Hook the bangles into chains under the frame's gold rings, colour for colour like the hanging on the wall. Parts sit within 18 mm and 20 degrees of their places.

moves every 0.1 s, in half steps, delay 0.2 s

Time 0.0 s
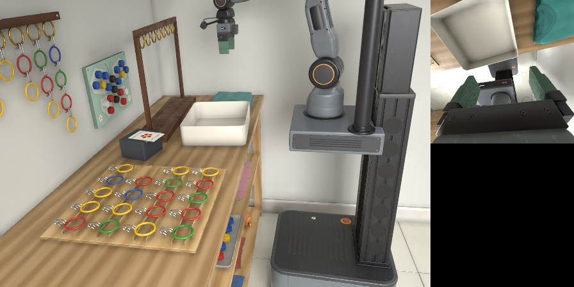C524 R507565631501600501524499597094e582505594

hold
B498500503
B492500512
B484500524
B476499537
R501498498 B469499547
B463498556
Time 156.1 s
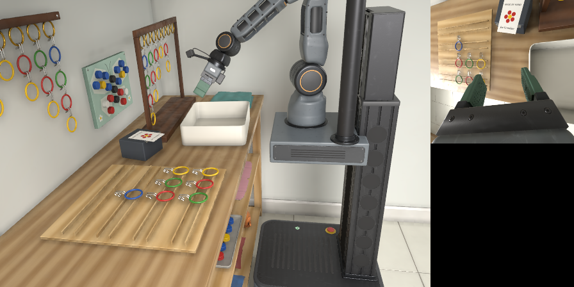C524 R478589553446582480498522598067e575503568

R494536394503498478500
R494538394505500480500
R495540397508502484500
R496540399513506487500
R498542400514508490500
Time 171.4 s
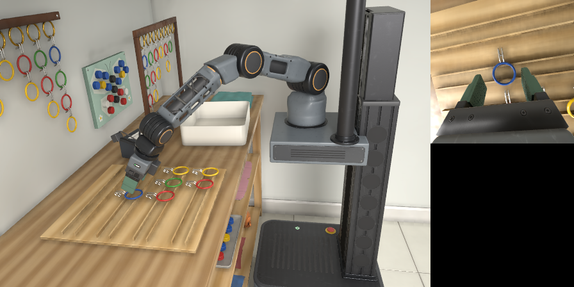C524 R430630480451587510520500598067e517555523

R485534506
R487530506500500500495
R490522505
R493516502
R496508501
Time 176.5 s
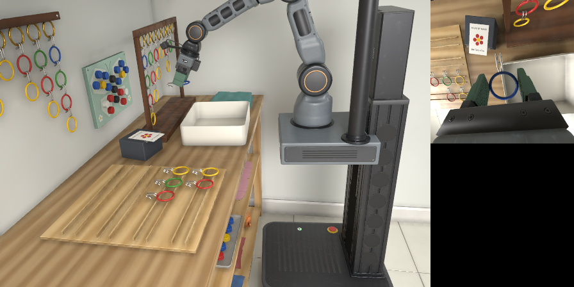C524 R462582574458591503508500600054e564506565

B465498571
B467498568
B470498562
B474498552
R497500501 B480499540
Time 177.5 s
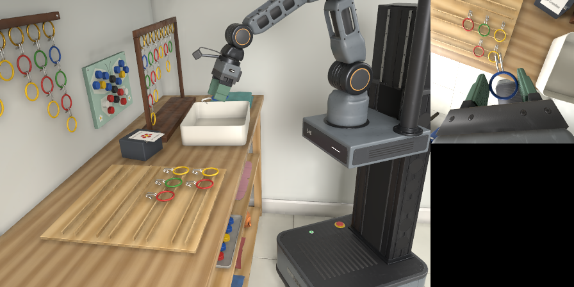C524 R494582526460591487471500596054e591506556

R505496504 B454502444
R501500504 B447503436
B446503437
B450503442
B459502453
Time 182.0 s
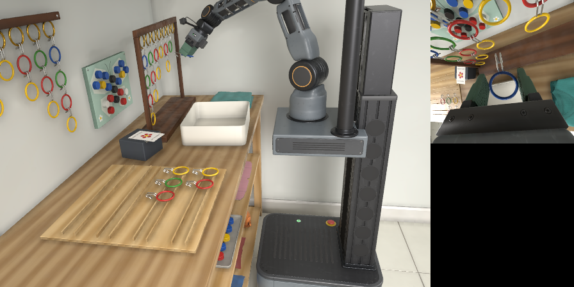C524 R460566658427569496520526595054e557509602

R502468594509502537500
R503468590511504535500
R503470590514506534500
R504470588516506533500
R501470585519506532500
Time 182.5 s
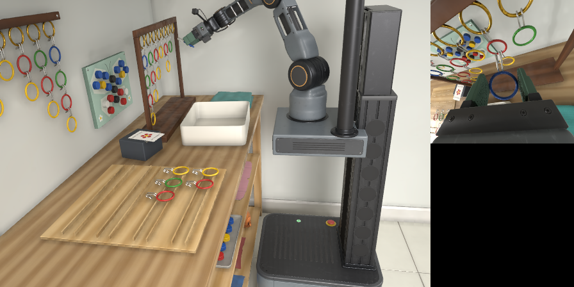C524 R461557683409541503513522597054e556514614

R496470585521508530500
R489474583524508529500
R479476575524506529500
R467480559521504524500
R461486542517500518500
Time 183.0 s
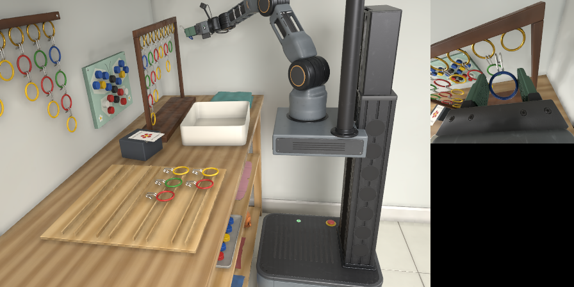C524 R458549705402512513514506599054e552524627

R463492523511500512500
R469496511504500506500
R483498501
R494500498
hold
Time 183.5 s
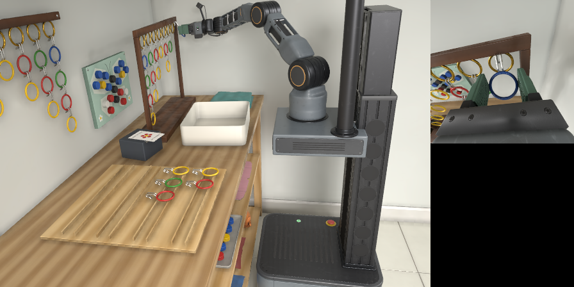C524 R451548710401504514514500599054e547532633

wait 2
R493510502
R487522502
R480532502
R480532502
R484528503
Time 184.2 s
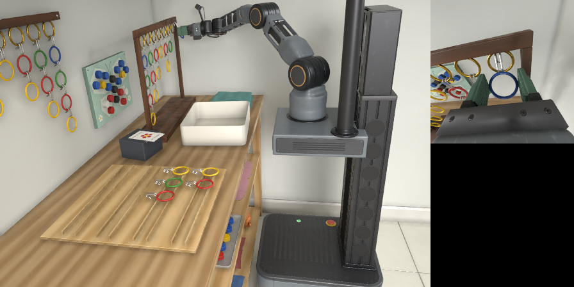C524 R448552710401504514514500599054e545535634

R491522501
R498520499
R504518499500500500513
R506514500
R504508499
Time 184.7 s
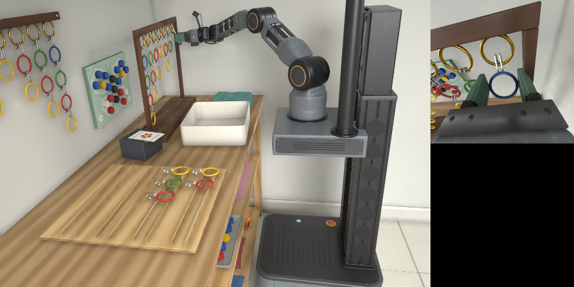C524 R446558710401504514514500599054e543537635

hold
hold
hold
hold
hold
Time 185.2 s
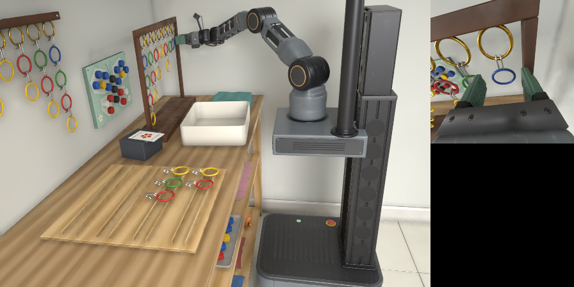C524 R447559710401504514514500599067e543537635

hold
hold
R523500495
R547502486499500497500
R556506464488500492500
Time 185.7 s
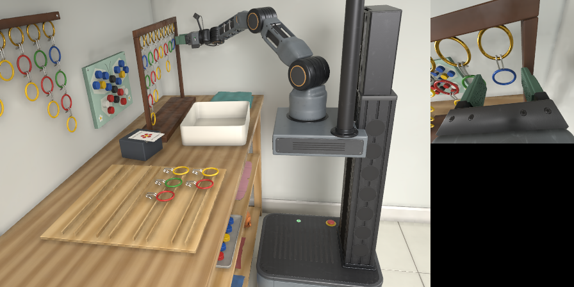C524 R447559710401504514514500599067e544536635

R550514441476496483500
R534522419471492480500
R521526408469490479500
R509528399469488479500
R504526396470486477500
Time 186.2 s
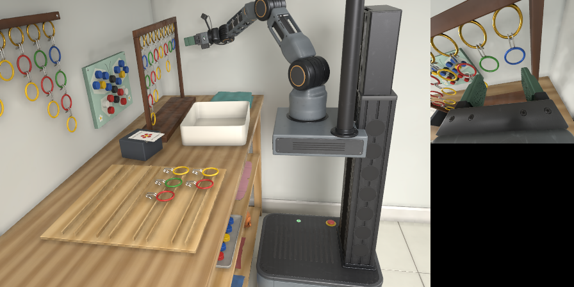C524 R460564693402520507511518598067e552522624

R504528396472486476500
R502528395472486476500
R501528392473486474500
R501528392475486473500
R501528392478486471500
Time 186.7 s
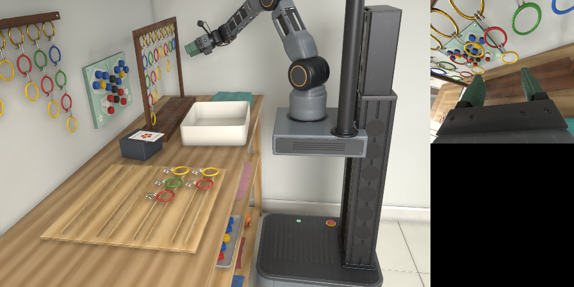C524 R461571668408538490507540592067e555514612

R501530392479486470500
R501530392481486468500
R501528392484486467500
R501528391486486466500
R501528391491486465500
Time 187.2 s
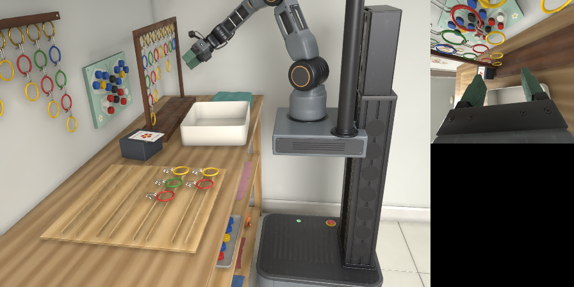C524 R461579639425559471510554583067e556510603

R503528391494486466500
R503528391497488465500
R503528391499488466500
R503528391503488467500
R502530393508488469500
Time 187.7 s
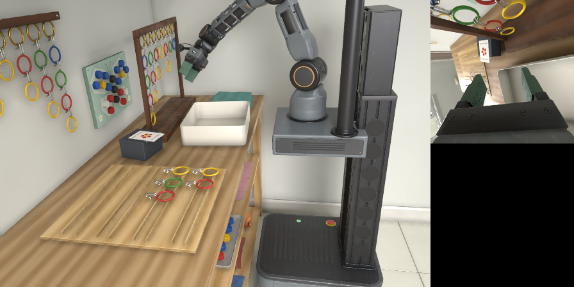C524 R462587606454579459519554582067e553509594

R502528395512488470500
R502528395515490474500
R504526396518490479500
R502526395519492481500
R501528397520492484500
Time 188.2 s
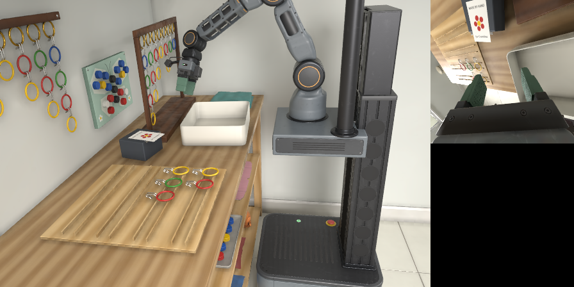C524 R463595576481593467523536590067e548510585

R499528396523492489500
R499526396523494495500
R499526398522494499500
R499526398523494501500
R497526398521496505500
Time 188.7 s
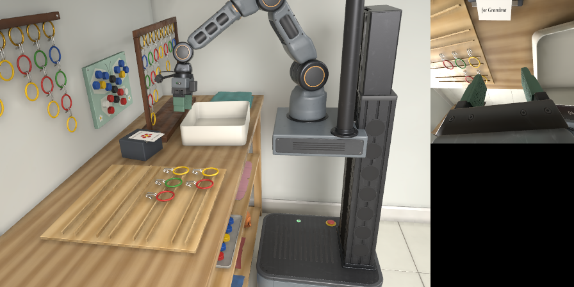C524 R463602551491599486520516597067e540514572

R495526397518498508500
R495526397516498514500
R493526396516498516500
R493528396511498516500
R493530396508498520500
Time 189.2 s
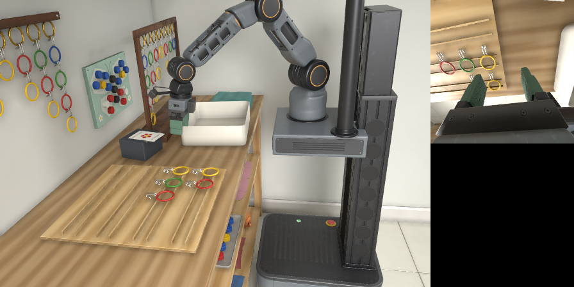C524 R462609522483598505517498599067e535523555

R490530397506500521500
R488532397503502522500
R486536398501502523500
R487540403497500522500
R484542416495502520500
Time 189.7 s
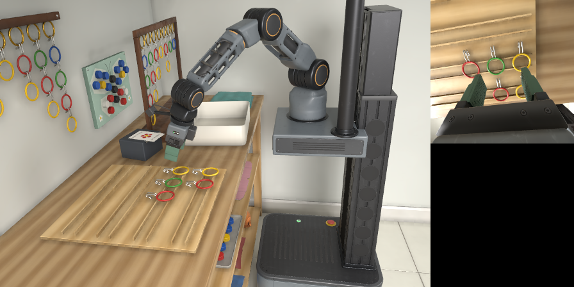C524 R459618493464593512518494598067e533537538

R481544437496504518500
R483538463496502511500
R487528483
R491514497
hold
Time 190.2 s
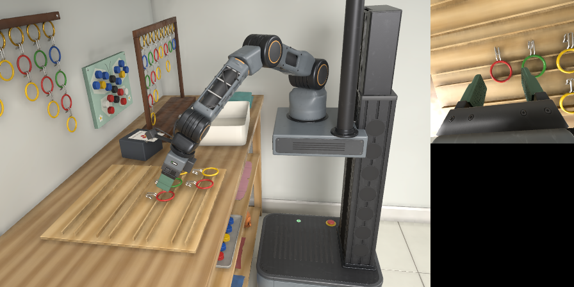C524 R455629476451587510520500598067e531552528

hold
hold
hold
R495514503
R489526502
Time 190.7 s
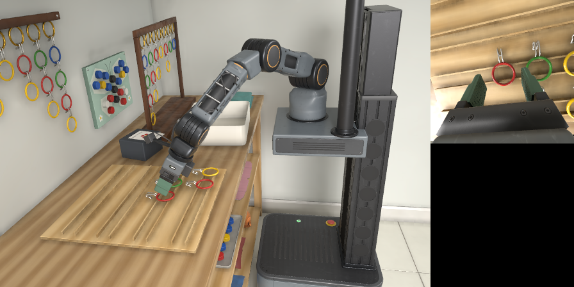C524 R454630476451587510520500598067e531552528

R484532503
R486528504500500500495
R490522503
R493514502
R496508501
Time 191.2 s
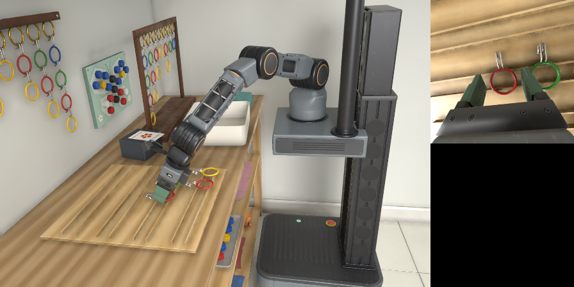C524 R451637476451587510520500598067e528559527

R497504501
R499502502500500500495
hold
R500500500500500500495
hold
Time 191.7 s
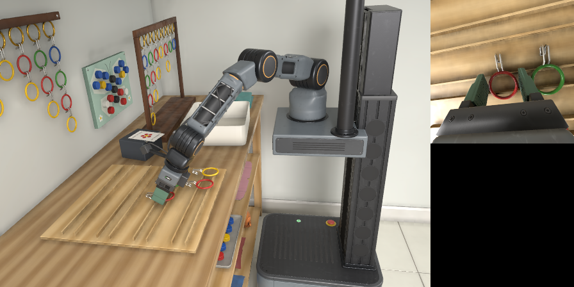C524 R450638476451587510520500598057e528560527

R500500500500500500495
hold
hold
R500476500
R501452504
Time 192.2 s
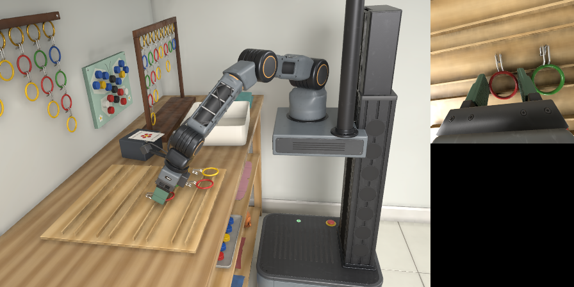C524 R450638476451587510520500598054e528560527

R499426516498498499500
R497414533495494496500
R497412552493490496500
R500418568491490495500
R505428578491490495500
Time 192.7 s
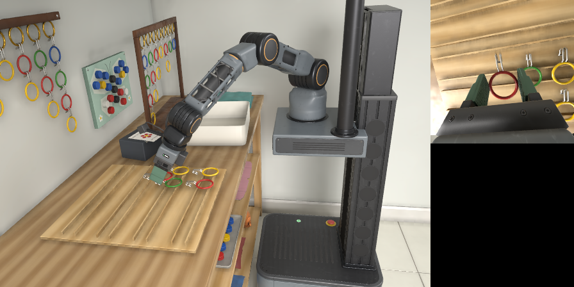C524 R450619483452588505516503599054e530543535

R508438583491488495500
R508446587491488497500
R508452594488488498500
R510456596487488500500
R509460598489490501500
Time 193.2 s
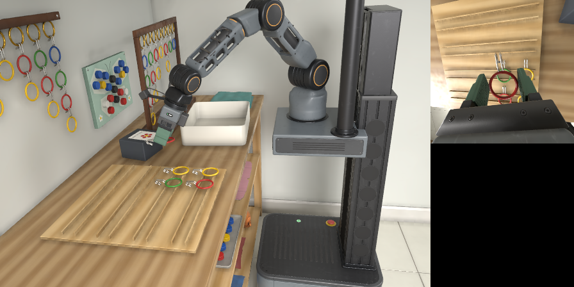C524 R452603506456589491504512599054e538522554

R506464599490492503500
R506466599491492508500
R510468601494494511500
R512468601494496511500
R512468603496498511500
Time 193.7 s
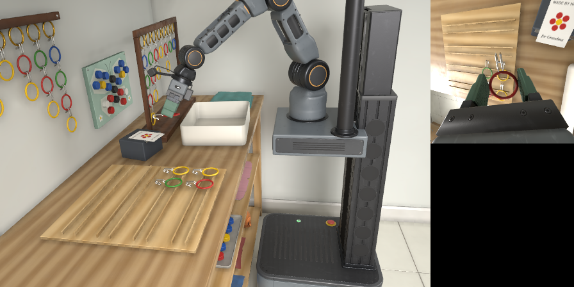C524 R455592536452585478495523597054e548511570

R512468603498500512500
R512468601499502515500
R512468601499502515500
R516470603501504515500
R518472603505506516500
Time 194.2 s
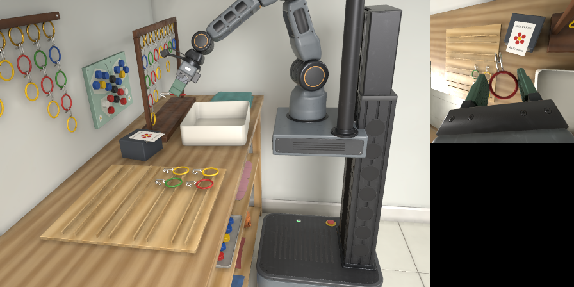C524 R458584562442578475492525597054e561505580

R520474604507506517500
R517478605505508516500
R515480606505508516500
R510482607504508518500
R502484606504506520500
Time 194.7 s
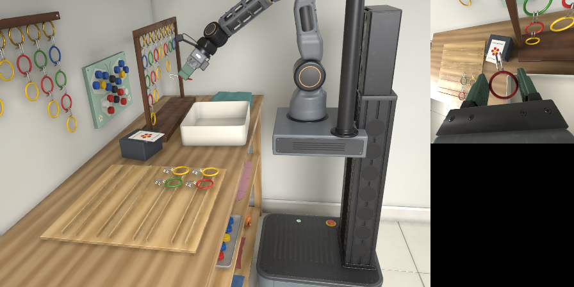C524 R463577590429568482494520598054e572504584

R491486607501506522500
R481486606501506523500
R477484604500504525500
R473484605501504528500
R470486606500506530500
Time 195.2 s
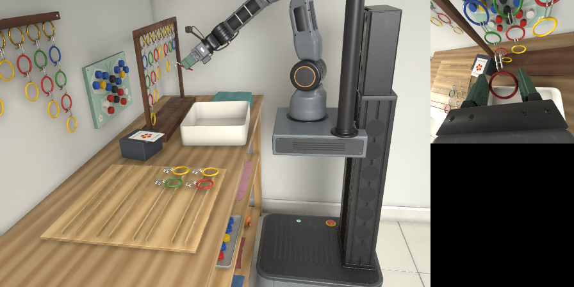C524 R460572619415551486495519598054e566505590

R472488607502508530500
R475488605504508531500
R481490606506510532500
R484494609508512532500
R488496610510512533500
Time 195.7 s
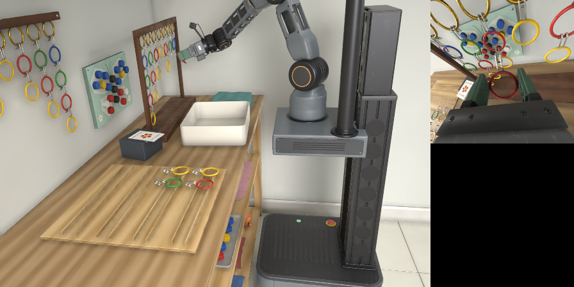C524 R453568652403522494497514599054e555511605

R493498609511514531500
R499502608512516532500
R501506604513516530500
R498508592513516525500
R494508574510514520500
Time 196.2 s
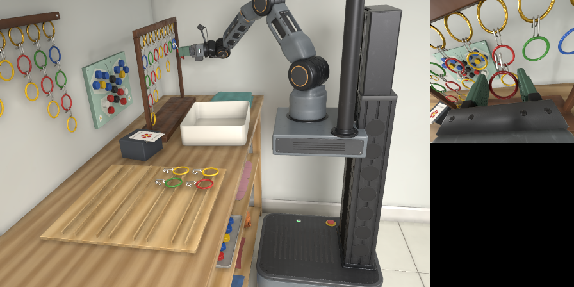C524 R452568679400495507507504600054e547523622

R488506549506510513500
R483506526504506508500
R487502508
hold
hold
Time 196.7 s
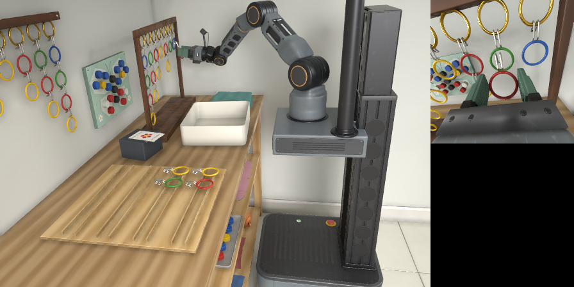C524 R449570692403483514515500599054e542532629

hold
hold
R489506502
R477512505
R471522505
R473524504
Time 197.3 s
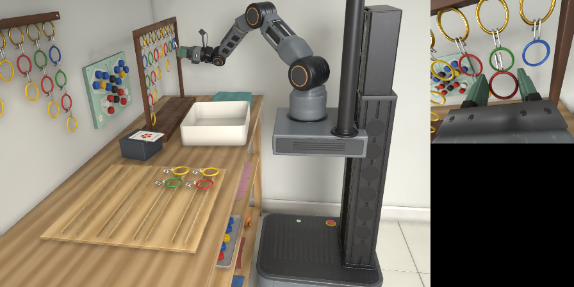C524 R446572692403483514514500599054e541533630

R480524504
R487522502
R496520501
R500518500500500500513
R502512501
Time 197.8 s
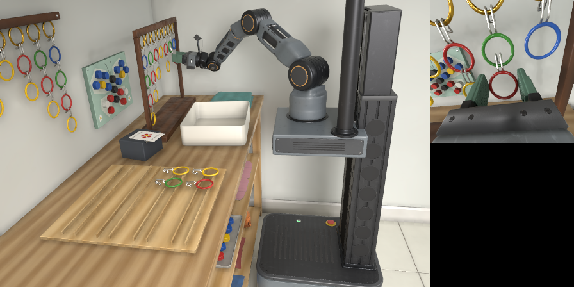C524 R442577693403483514515500599054e537539632

R502508501
hold
hold
hold
hold
